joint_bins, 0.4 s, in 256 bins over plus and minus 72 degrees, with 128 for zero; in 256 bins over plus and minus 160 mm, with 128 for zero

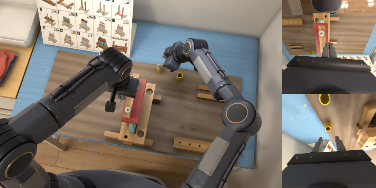R joints 16 70 40 59 -35 53 -59, 657 -77 107, 13 48 -87, -97 26 0, 42. L joints -57 27 -31 95 -4 71 24, 403 34 320, 0 0 -100, 10 99 0, 3. Torso joints 549. Base. Camera 110 -91 1166, 34 7 -94, 18 -98 -1

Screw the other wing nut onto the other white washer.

128 128 128 128 128 128 128 96 123 130 129 126 129 130 138 1 128 128 128 128
